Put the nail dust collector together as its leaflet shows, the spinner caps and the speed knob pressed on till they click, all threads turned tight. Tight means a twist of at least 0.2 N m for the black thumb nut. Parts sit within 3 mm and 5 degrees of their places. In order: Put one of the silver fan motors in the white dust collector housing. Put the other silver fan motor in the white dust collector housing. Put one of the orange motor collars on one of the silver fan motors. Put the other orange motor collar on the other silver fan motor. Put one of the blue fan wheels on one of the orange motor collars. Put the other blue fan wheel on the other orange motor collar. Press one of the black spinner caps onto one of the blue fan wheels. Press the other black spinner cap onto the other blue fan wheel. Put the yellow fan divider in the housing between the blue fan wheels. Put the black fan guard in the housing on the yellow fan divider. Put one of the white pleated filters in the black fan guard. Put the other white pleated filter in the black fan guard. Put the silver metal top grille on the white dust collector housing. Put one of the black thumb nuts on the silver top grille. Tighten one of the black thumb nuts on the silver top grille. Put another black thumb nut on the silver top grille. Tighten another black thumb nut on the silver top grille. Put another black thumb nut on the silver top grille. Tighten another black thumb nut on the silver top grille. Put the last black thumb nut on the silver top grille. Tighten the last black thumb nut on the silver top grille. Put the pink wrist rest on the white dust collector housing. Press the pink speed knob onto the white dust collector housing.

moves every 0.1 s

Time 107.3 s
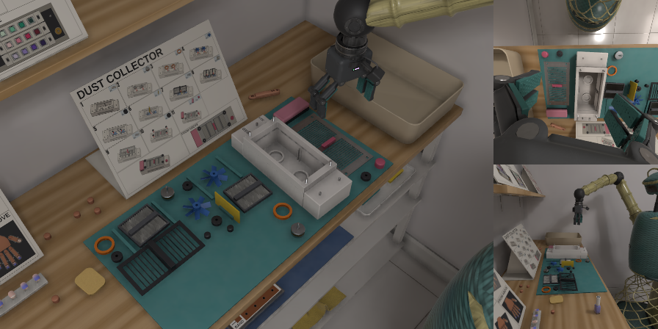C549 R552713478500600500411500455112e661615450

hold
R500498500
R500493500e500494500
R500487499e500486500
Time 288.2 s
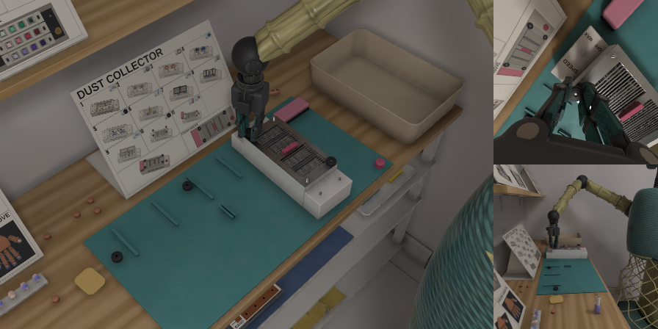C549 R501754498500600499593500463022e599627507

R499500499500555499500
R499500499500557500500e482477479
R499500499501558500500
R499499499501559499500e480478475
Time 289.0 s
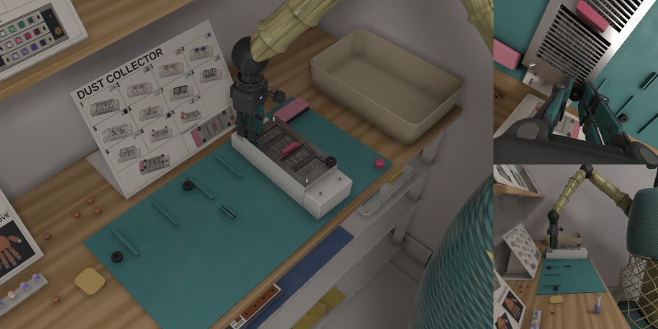C549 R501755498500600499438499421022e583609485

R499499498501560499500
R499499498500559500500
R499499498500559500500
R499499498500559499500
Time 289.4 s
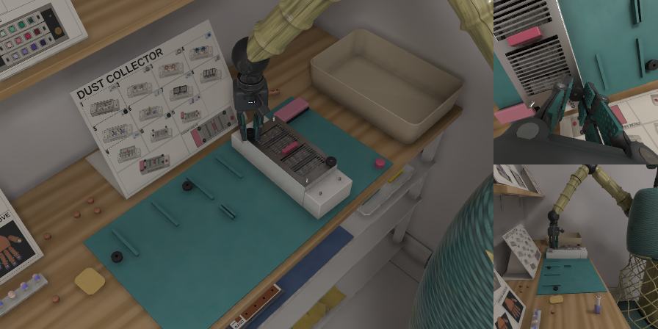C549 R501755498500600499400500499022e572603471

R499499498500560499500e474494464
R499499498500559499500e476496467
R499499499500554499500e480498473
R499499498500549499500
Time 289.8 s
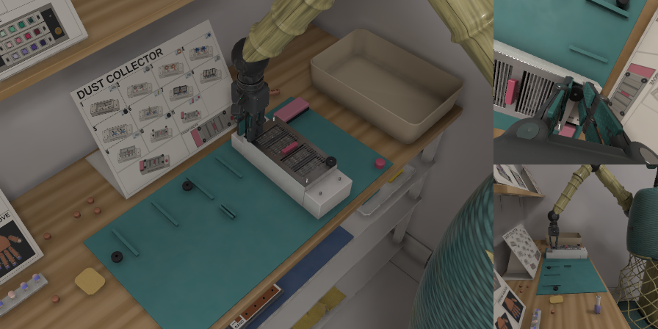C549 R501755498500600499426501568022e562601458

R499499498500548500500e481501473
R499499498500553500500
R499499498500558499500e476505466
R499499498500559499500
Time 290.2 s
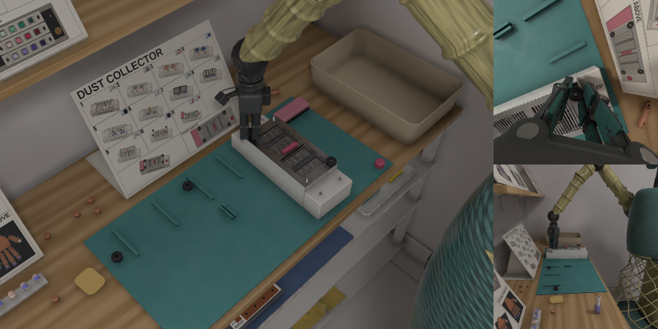C549 R501755498500600499508501600022e554602445

R499499498500550500500
R499499498501527500500
hold
hold
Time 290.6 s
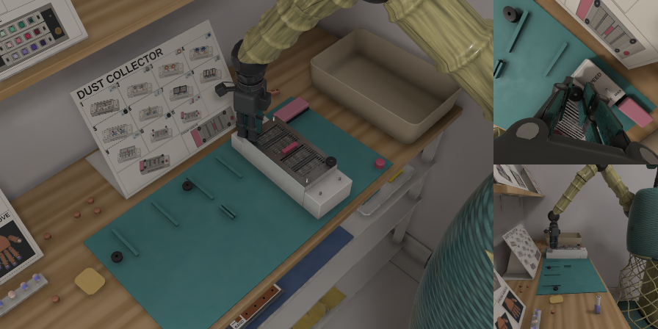C549 R501755498500600500542500591022e548604436

R499499499500475499510
R499499499500450499500e521492531
R500500499499440500500
R502501500499439500500
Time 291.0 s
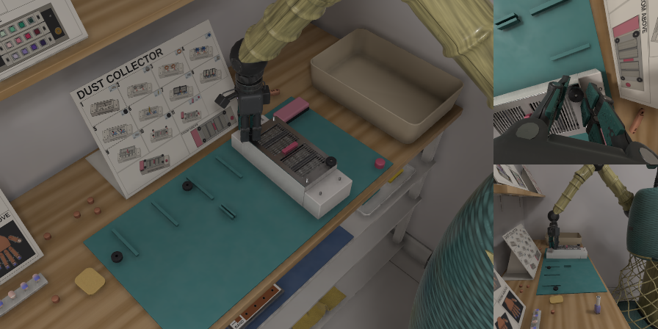C549 R501754498501600500485500599032e555602446

R501500500500440500500
R499499499500441500500
R500499499499441500500e526502537
R501500500499441500500
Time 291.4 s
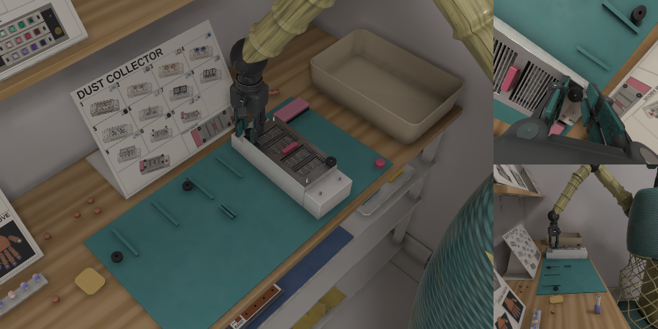C549 R501754498501600500408501540032e565601461

R500501501500441500500
R499500500500440500500e526509536
R499499499500440500500
R501500500499441500500
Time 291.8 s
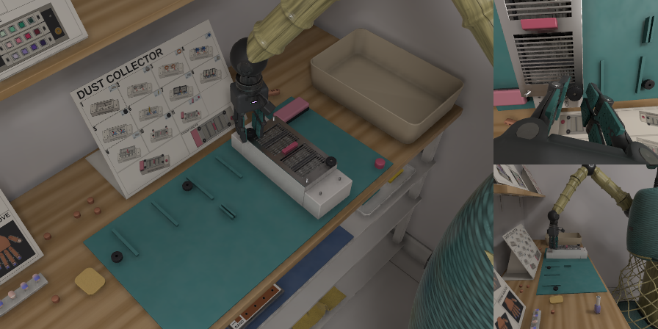C549 R501754498501600500412501453032e576605476

R501500500499441500500e526515535
R500500500500441500500
R500500499500441500500e524519532
R500500499500441500500
